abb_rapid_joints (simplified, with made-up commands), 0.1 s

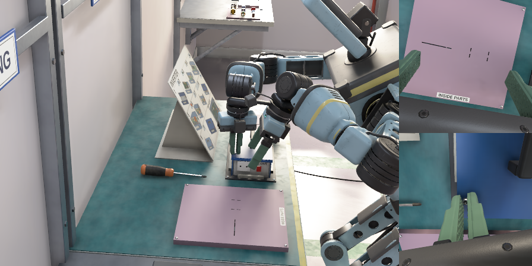R joints 118 -3 -81 79 -95 98 157, 483 87 68, 0 -1 -100, -97 -24 0, 7. L joints 146 79 -90 132 -90 90 53, 436 346 186, 43 0 -90, 0 -100 0, 110. Torso joints 351. Base. Camera 482 1750 877, 6 -91 -41, -100 -8 3
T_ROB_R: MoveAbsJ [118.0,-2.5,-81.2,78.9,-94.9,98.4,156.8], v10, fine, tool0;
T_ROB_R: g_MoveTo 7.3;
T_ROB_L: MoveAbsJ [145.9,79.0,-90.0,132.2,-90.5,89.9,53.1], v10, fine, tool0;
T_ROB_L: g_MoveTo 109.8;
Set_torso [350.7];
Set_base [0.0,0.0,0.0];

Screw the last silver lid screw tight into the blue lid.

T_ROB_R: MoveAbsJ [118.0,-2.4,-81.2,79.2,-94.9,98.4,157.0], v20, fine, tool0;
T_ROB_R: g_MoveTo 18.3;
T_ROB_L: MoveAbsJ [145.9,79.0,-90.0,132.3,-90.5,90.0,53.1], v10, fine, tool0;
Set_base [-0.1,-0.1,0.0];
